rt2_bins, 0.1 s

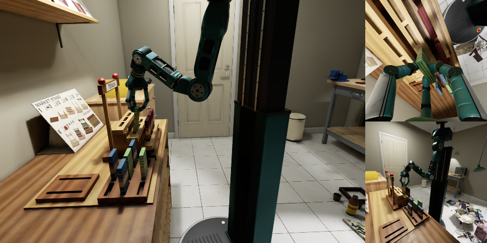R 375 -218 233, 10 2 -99, -27 96 -1, 25, tips 0 -23 152, 13 8 152, -20 12 152. Base. Camera 418 712 472, -25 -91 -32, -96 28 -3

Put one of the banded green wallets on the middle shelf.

0 130 128 127 128 132 128 238 128 128 128 128 128 128 128 128 128 128 128 128
